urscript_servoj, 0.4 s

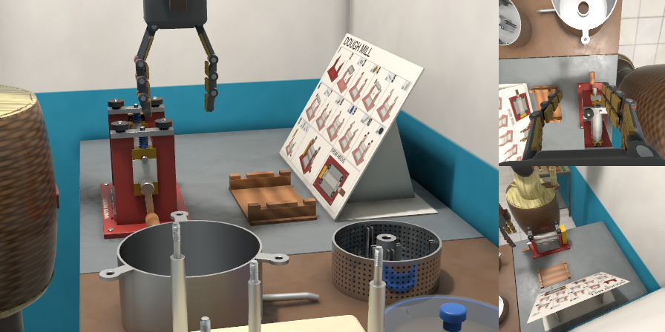R joints 28 -6 33 115 0 38 -112, 386 -193 237, -1 0 -100, -99 10 1, 85. Torso joints 262. Camera 126 -1412 523, 28 91 -30, 95 -30 -1
servoj([0.4957, -0.1074, 0.5841, 2.0002, -0.0074, 0.6668, -1.9571])
rq_move(91)
set_torso([0.262])

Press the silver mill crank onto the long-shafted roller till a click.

servoj([0.4984, -0.1225, 0.5595, 1.9948, -0.0038, 0.7179, -1.9605])
rq_move(0)
